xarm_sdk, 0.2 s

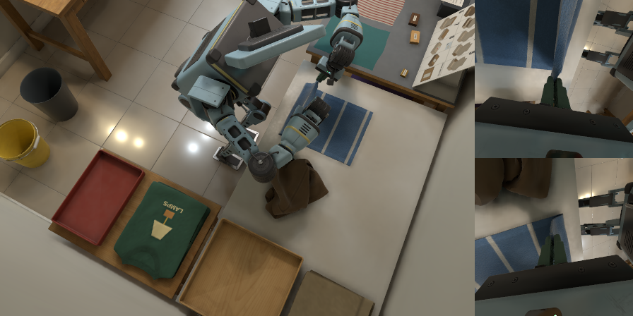R 396 -124 116, -30 0 -95, -95 0 30, 4. L 393 136 120, -30 0 -95, -95 0 30, 4. Base. Camera 548 -854 1543, -20 31 -93, 89 46 -4
right.set_servo_cartesian([396.4, -123.5, 116.5, 162.3, 0.0, -90.1])
right.set_gripper_position(30)
left.set_servo_cartesian([393.0, 135.9, 120.3, 162.6, -0.1, -90.1])
left.set_gripper_position(30)
base.move(0.0, 0.0, 0.0)

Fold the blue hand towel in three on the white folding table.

right.set_servo_cartesian([414.6, -124.0, 102.6, 160.4, 0.0, -90.0])
right.set_gripper_position(0)
left.set_servo_cartesian([412.0, 135.6, 106.1, 160.5, -0.2, -90.0])
left.set_gripper_position(0)
base.move(0.1, 0.0, 0.0)
